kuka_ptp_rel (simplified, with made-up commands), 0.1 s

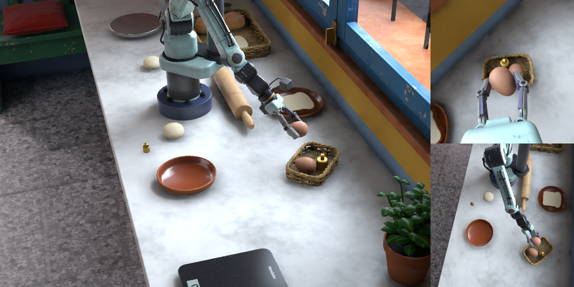R joints -43 42 22 119 -15 -11 137, 127 439 116, -12 69 -72, 99 17 0, 45. Camera 1598 1101 1137, -71 -44 -55, -51 86 -4

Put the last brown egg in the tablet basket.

PTP_REL {A1 -1.72, A2 1.73, A3 0.29, A4 -1.42, A5 1.72, A6 -0.92, A7 1.04}
GRIP(39.9)
